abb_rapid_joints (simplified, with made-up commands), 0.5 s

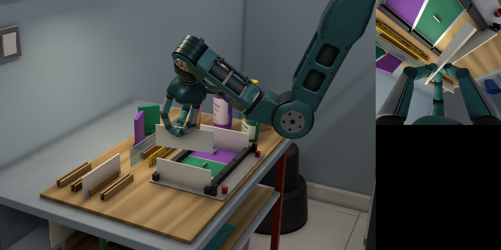R joints 14 13 113 -46 -110 -101, 442 -176 1002, 23 -11 -97, 35 94 -3, 0, tips 0 -11 152, 6 3 152, -6 3 150. Torso joints 787. Base. Camera 489 1038 1519, -6 -92 -38, -100 6 0
MoveAbsJ [14.0,13.3,112.9,-46.3,-109.6,-101.1], v10, fine, tool0;
g_MoveTo 0.0;
Set_thumb [0.0,-11.4,152.2];
Set_index [5.9,3.4,151.8];
Set_middle [-5.7,3.3,149.7];
Set_torso [786.7];
Set_base [0.0,0.0,0.0];

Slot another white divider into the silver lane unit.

MoveAbsJ [13.5,7.7,110.4,-49.1,-109.7,-87.9], v150, fine, tool0;
g_MoveTo 9.6;
Set_thumb [0.0,9.5,139.4];
Set_index [-12.2,-8.6,138.7];
Set_middle [13.4,-7.4,135.8];
